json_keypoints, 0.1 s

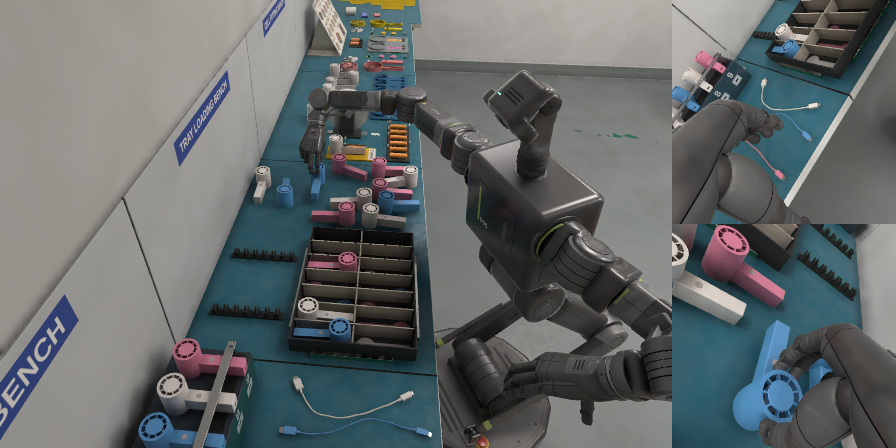R 388 -594 860, -1 0 -100, 51 86 0, 43, tips 15 17 124, 24 75 126, 6 75 125, -10 41 63, -21 39 57. L 276 439 1031, 0 0 -100, -62 78 0, 96, tips 15 12 123, 21 -106 124, 4 -106 125, -13 -107 122, -28 -104 102. Base. Camera 727 725 1736, -23 -74 -64, -96 29 0
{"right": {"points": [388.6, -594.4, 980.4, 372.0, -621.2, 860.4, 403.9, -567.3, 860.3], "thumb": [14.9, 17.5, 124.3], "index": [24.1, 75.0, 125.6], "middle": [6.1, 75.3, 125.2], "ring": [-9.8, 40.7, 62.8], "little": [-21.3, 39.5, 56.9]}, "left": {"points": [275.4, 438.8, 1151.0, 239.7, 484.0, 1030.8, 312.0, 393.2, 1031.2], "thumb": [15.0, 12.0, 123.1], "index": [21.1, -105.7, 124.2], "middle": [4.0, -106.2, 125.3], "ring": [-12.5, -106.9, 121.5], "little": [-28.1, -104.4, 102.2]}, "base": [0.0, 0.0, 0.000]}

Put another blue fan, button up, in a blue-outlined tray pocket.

{"right": {"points": [390.5, -582.3, 1025.7, 377.0, -602.0, 905.7, 402.9, -561.8, 905.7], "thumb": [17.9, 43.3, 118.3], "index": [21.9, 60.2, 122.4], "middle": [6.1, 61.4, 121.1], "ring": [-9.8, 40.7, 60.1], "little": [-20.3, 40.5, 55.2]}, "left": {"points": [275.3, 439.0, 1151.0, 239.7, 484.1, 1030.7, 311.9, 393.3, 1031.2]}}
